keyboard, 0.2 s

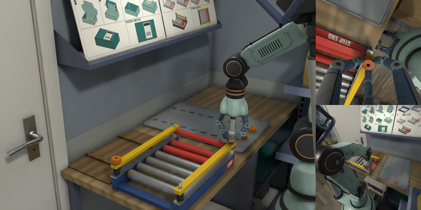R 246 565 1125, 0 100 0, 74 0 -68, 29, tips 0 -23 146, 20 12 147, -19 11 146. Base. Camera 1527, 0 37 93, 100 1 0

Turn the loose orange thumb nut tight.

> q2 x17 thumb 0 3 -2 index -5 -3 -4 middle 5 -3 -3
